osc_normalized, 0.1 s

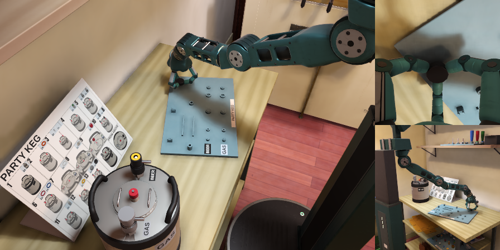R 561 -359 825, 0 0 -100, -63 77 0, 29, tips 0 -24 135, 20 11 135, -20 11 135. Base. Camera 321 665 1705, 14 -67 -73, -98 -20 0

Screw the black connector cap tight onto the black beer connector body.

[0.000, -0.001, 0.064, 0.000, 0.000, 0.000, 0.80, 0.000, 0.000, 0.000, 0.000, 0.000, 0.000, 0.000, 0.000, 0.000, 0.000, 0.000, 0.000]
